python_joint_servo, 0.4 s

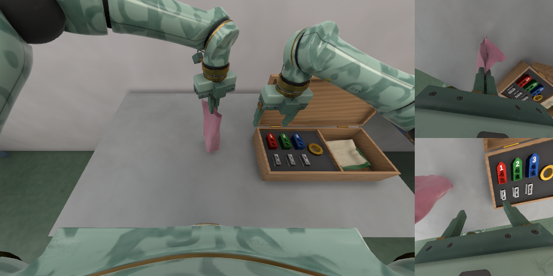R joints 81 45 -67 115 135 -134 117, 420 -201 262, 0 -1 -100, 1 -100 1, 84. L joints 119 1 -118 79 -84 84 -116, 474 -19 268, 0 1 -100, 37 -93 -1, 2. Torso joints 384. Base. Head 0 54. Camera 124 0 590, 58 0 -81, 0 -100 0
right.servo_j([1.410, 0.790, -1.177, 2.011, 2.363, -2.340, 2.035])
right.gripper.move(0.084)
left.servo_j([2.079, 0.023, -2.057, 1.387, -1.459, 1.465, -2.021])
left.gripper.move(0.002)
torso.move(0.384)
base.move(0.000, 0.000, 0.000)
head.move(0.001, 0.950)

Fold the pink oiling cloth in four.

left.servo_j([2.046, 0.004, -2.058, 1.345, -1.476, 1.459, -2.272])
left.gripper.move(0.005)
head.move(0.000, 0.950)
